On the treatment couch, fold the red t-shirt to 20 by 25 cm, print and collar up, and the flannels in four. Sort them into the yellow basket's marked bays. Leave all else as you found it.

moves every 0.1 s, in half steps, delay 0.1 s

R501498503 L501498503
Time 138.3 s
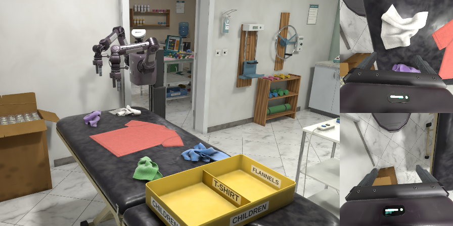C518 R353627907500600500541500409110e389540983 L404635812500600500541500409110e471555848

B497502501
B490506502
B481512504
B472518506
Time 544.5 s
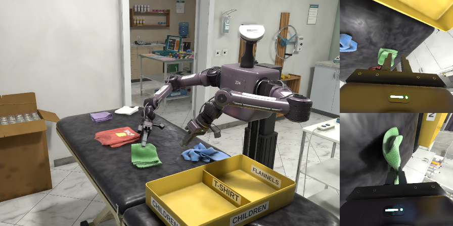C518 R465667619491556417527422444009e508606739 L514640569444581515440473425024e622584530

R476538557509500504500
R478530551509500504500
R481522544509500504500
R488516534507500503500
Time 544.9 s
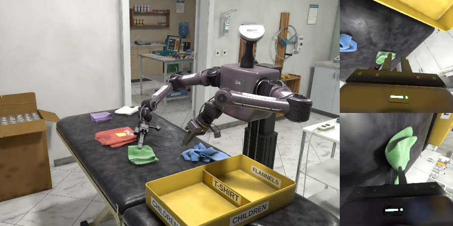C518 R459675631490560421529426439009e510606743 L514640569444581515440473425024e622584530

R494508519
R499502506502500501500
hold
hold
R503498499501500503500
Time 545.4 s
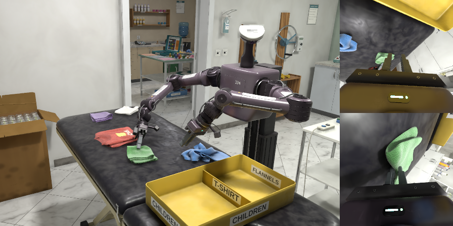C518 R457677635489562422529428438009e511605744 L514640569444581515440473425024e622584530

R503498499501500503518
R502498501500500500500
hold
hold
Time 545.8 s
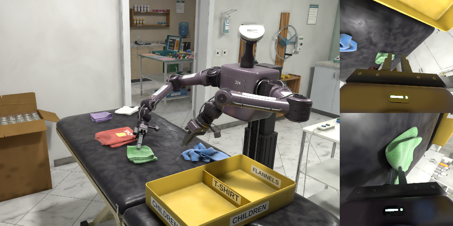C518 R457677635489562423530428438009e511605744 L514640569444581515440473425024e622584530

hold
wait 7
R503498499
hold
hold
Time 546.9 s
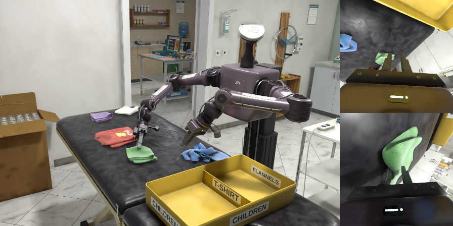C518 R457677634489562423530428438027e511605744 L514640569444581515440473425024e622584530

hold
R504490515
R508480532500500500503
R509468545
R510458552
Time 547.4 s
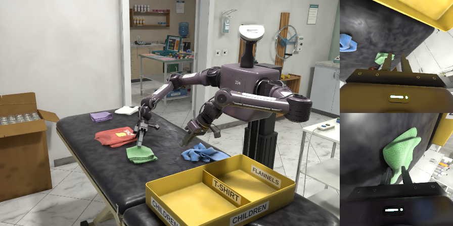C518 R458675638489562423530428437027e512604746 L514640569444581515440473425024e622584530

R507448555
R507442551
R509446534
R512456518502498501500
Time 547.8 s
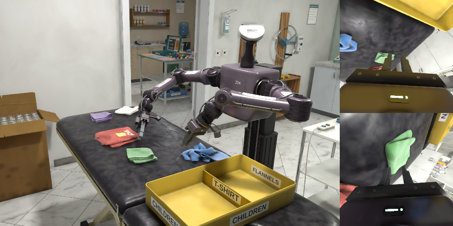C518 R459664649489562423530428438030e519597756 L514640569444581515440473425024e622584530

R512462507506496502500
R512462503507496505500
R513466501509494508500
R513468501512490512500
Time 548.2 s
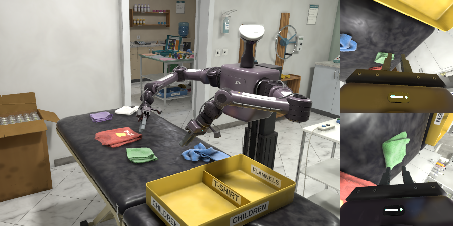C518 R461655652489564424532430436030e521594759 L514640569444581515440473425024e622584530

R513470501515488515500
R512474498519486517500
R514478493522484520500
R513482490524484521500e476490479
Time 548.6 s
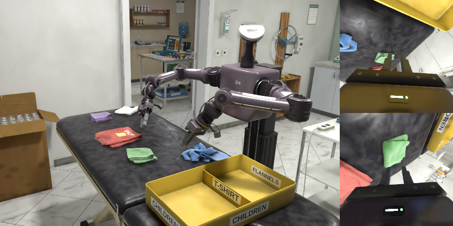C518 R464649652488572431545442432030e520592758 L514640569444581515440473425024e622584530

R512488488524484521500e474492474
R510490487522484520500
R510496487519486517500
R507496490514490513500
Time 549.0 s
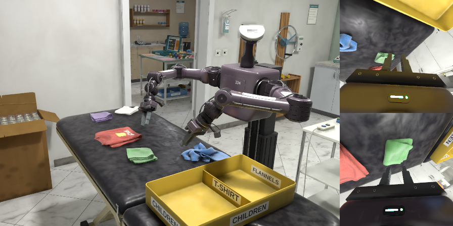C518 R466646650483580443561463430030e516591754 L514640569444581515440473425024e622584530

R504498495508494508500
hold
hold
R504508500506494502497 L492504514500504496503
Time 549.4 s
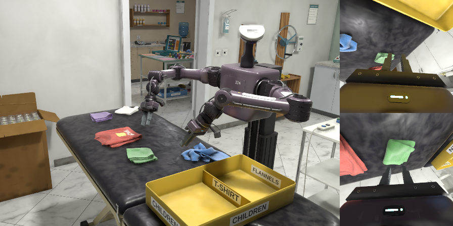C518 R466646648481583447567472432030e514591751 L514640569444581515440473425024e622584530

R506516501510488507493 L477512527501510492507
R504524500515482511500 L463520541501514487500
R504530500518476514489 L457524549500518485511e408490521
R507530499518474514500 L457526554501518483500e408490526
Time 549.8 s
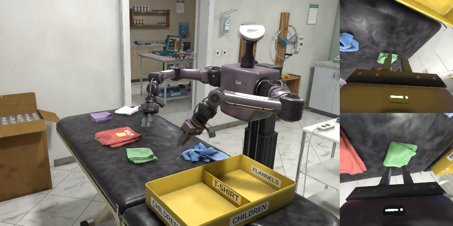C518 R467649648481586452574480436030e512591749 L509643574450584519434477429024e612583532

R509528499516474513493 L460524552500518485504e412492532
R508526497514472513500 L463524550499518487500
R506526496511472509497 L464522548500516489503
R507524494506472507500 L465524546500514489500
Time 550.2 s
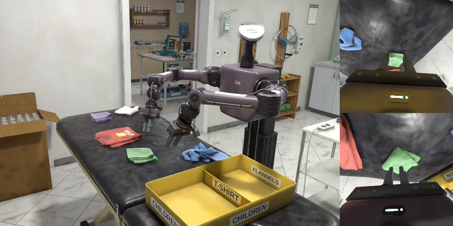C518 R468656648482589459587496451016e509592745 L499649585464590525422486439038e593581538

R508522492503472503497 L466526544499514491500
R508522492501470503500 L468524543501514494500
R509520489501470503500 L471524542501514494504
R509520489499470502500 L471526542499514493500
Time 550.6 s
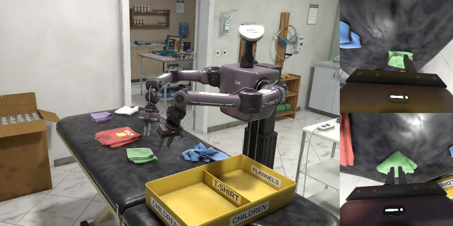C518 R469662646488590458596500472010e508594743 L491655595473592529415492448041e579582548

R507518488499468502500 L472526540499514493500
R505518489499468502500 L472526540501512494500
R506518487497468501497 L474526539500512496503
R506516485498468499500 L475524537500512496500
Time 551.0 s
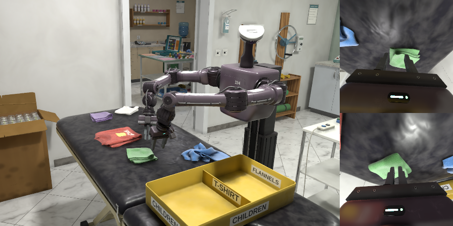C518 R470667643497590456600501496010e506595740 L484661605482593531410497458045e567584560

R506514485498468499490e482496466 L478524536500512496500
R504512486496470498500e484500467 L481524533501510498500
R503510488496472498500e486502468 L484522528500508500500
R507508490496478498500 L489518521500506500500
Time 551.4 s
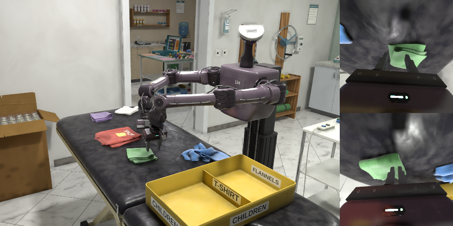C518 R470670640509589455598500520002e504595734 L478667613488594533406500466048e559586574

R504504491498484499500 L493510517500504500500
R504502495500490500500
L504500502
hold
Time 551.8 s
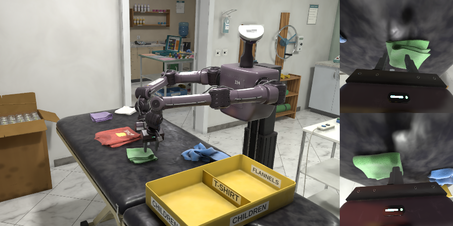C518 R470672639516588455594500533000e502596730 L475670616490594533405501469048e556588581

hold
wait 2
L506498501
L507498499
hold
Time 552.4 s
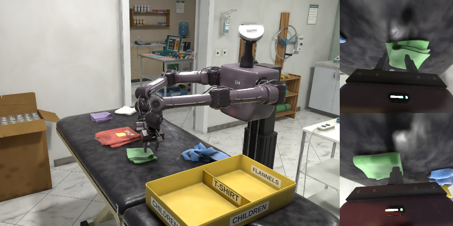C518 R470672639516588455594500533000e502596730 L475670616490594533405500469048e556588581

hold
hold
R504510502 L501514507
R504520500 L496532514497502501500
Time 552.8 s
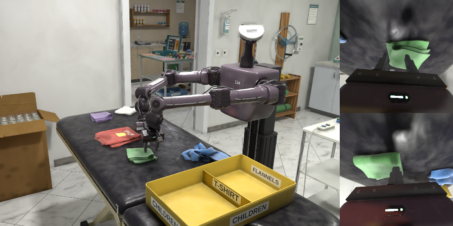C518 R471672639516588455594500533000e502596730 L475670616489594533405500469048e556588580

R503524499 L496542515
R502522501 L498538510
L503522503
hold
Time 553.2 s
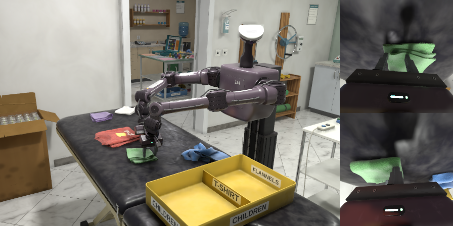C518 R471677639516588455594500533000e502598730 L474679619490594532405500470048e554592587

L507500499
L507500499
R502500501
R503502499
